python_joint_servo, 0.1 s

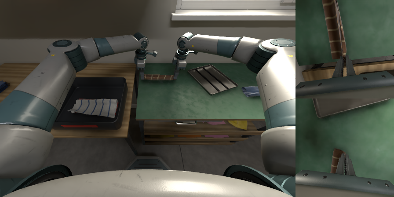R joints 94 31 -101 80 -88 79 -41, 720 -208 60, 6 -1 -100, -100 0 -6, 4. L joints 90 14 -95 72 89 -83 -32, 721 40 60, 6 0 -100, -100 0 -6, 10. Torso joints 635. Base. Head 0 52. Camera 133 -1 553, 61 0 -79, 0 -100 0
right.servo_j([1.637, 0.543, -1.766, 1.402, -1.541, 1.384, -0.714])
right.gripper.move(0.004)
left.servo_j([1.575, 0.236, -1.661, 1.250, 1.550, -1.452, -0.556])
left.gripper.move(0.010)
torso.move(0.635)
base.move(0.000, 0.000, 0.000)
head.move(0.001, 0.908)

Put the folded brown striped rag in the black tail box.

right.servo_j([1.696, 0.569, -1.747, 1.467, -1.535, 1.415, -0.677])
right.gripper.move(0.005)
left.servo_j([1.637, 0.262, -1.653, 1.317, 1.567, -1.472, -0.518])
left.gripper.move(0.006)
head.move(0.004, 0.907)
